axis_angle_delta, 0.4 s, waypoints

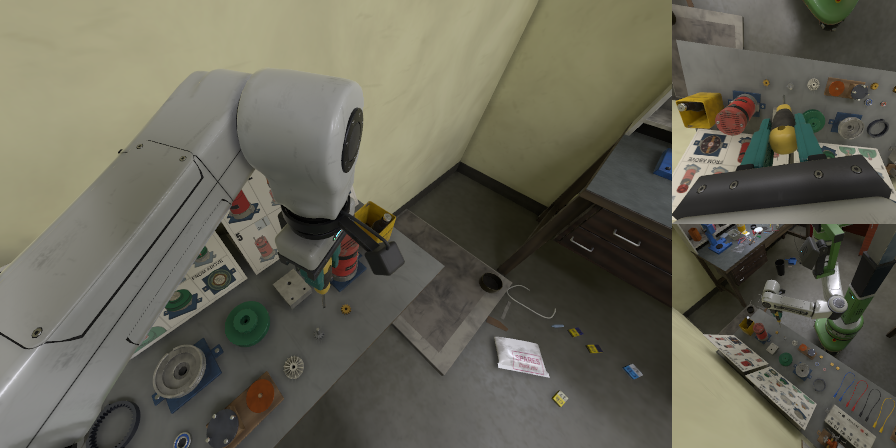R 687 191 325, 0 0 -100, -81 59 0, 31. Base. Head -6 52. Camera 517 187 650, 61 -6 -79, -10 -99 0

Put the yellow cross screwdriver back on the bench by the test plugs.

position: -2.1 1.0 -0.6; rotation: 0.00 -0.01 1.00 28.2; gripper: 2.1
base: 0.0 0.0 0.0
